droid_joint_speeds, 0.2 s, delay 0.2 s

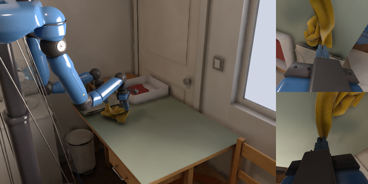R joints -24 16 87 -4 -93 -116, 532 -34 133, 17 0 -98, 64 76 12, 5. L joints -13 -4 110 -4 -90 -76, 462 141 132, 28 0 -96, -96 -2 -28, 3. Torso joints 796. Base. Camera -198 -1422 949, 46 79 -41, 86 -51 -2

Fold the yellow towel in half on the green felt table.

[0.02, -0.21, 0.56, -0.15, 0.00, 0.44, 0.97, -0.09, 0.00, 0.26, -0.10, 0.03, 0.02, 0.98, 0.000, 0.000, 0.000, 0.00]
